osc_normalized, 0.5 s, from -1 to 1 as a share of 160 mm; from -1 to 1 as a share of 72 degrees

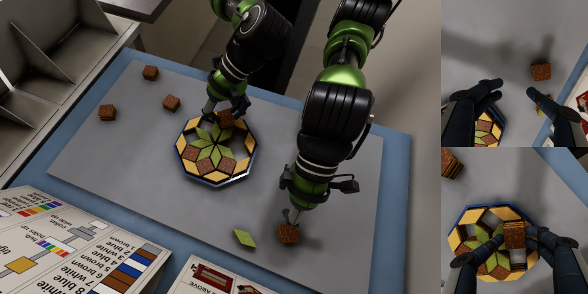R 465 -3 85, 0 0 -100, -72 70 0, 33, tips 0 -25 146, 12 25 146, -12 25 146. L 618 203 96, 0 0 -100, 98 20 0, 39, tips 0 29 146, 12 -27 147, -12 -28 147. Base. Camera 783 116 587, -41 -17 -90, -39 92 0

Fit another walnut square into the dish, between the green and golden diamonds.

[-0.010, -0.007, -0.031, 0.001, -0.006, 0.007, 0.71, 0.000, 0.000, 0.000, 0.000, 0.000, 0.000, 0.000, 0.000, 0.000, 0.000, 0.000, 0.000, 0.000, 0.000, 0.000, 0.38, 0.000, 0.000, 0.000, 0.000, 0.000, 0.000, 0.000, 0.000, 0.000, 0.000, 0.000, 0.000]
